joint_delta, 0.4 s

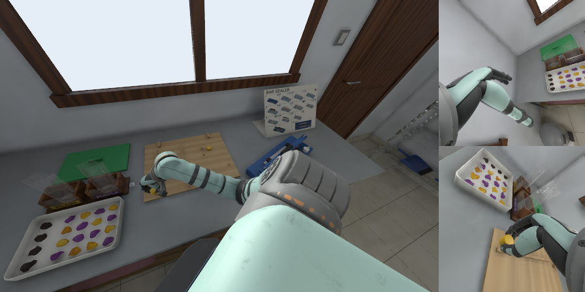R joints 16 20 -19 110 52 -91 27, 444 -138 878, 0 0 -100, 86 51 0, 18, tips 13 24 104, 20 55 105, 6 55 105. L joints 13 130 20 107 143 -83 56, 387 329 1344, 0 0 -100, -100 0 0, 81, tips 13 10 103, 18 -89 104, 3 -90 105. Torso joints 319. Base. Head -52 44. Camera 71 -63 1450, 40 -57 -72, -79 -62 4

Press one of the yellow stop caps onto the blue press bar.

R412587571694648384552485t501507498i499496499m500498499 L499501501498501500499500 B500500500
